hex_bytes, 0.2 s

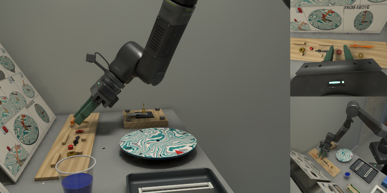R -189 225 733, -70 69 -18, -25 0 97, 32. Camera 275, -1 23 97, 100 3 0

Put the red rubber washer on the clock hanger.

7D87FD832800800800B5A
